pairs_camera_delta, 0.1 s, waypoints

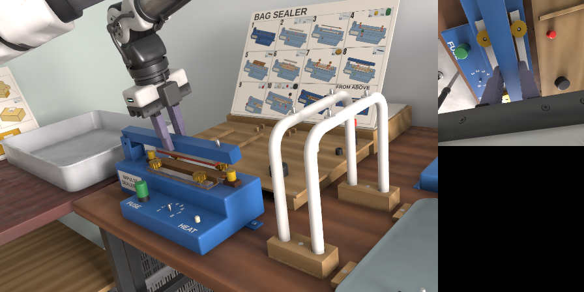R -83 -11 757, 26 87 42, 67 -48 56, 23. Base. Camera 328, -15 -93 -33

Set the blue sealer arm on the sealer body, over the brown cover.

position x=+0 y=+1 z=+0 rotation rx=-0.7 ry=-0.8 rz=+0.8 grip=-23 | base forward=+0 left=+0 turn_left=+0.0
